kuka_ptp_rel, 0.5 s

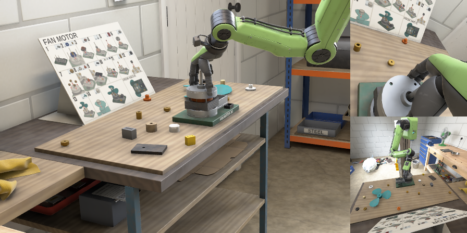R joints 3 34 110 -99 70, 444 -415 111, 0 0 -100, 39 -92 0, 85, tips 17 -2 125, 24 99 126, 6 98 126, -10 43 56. Torso joints 790. Base. Camera 558 1131 491, -2 -96 -29, -100 3 -4

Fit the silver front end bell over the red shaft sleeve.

PTP_REL {A1 -0.38, A2 -0.26, A3 -0.82, A4 1.24, A5 0.14}
GRIP(70.5)
SET_thumb({thumb_x -1.2, thumb_y 0.0, thumb_z 0.1})
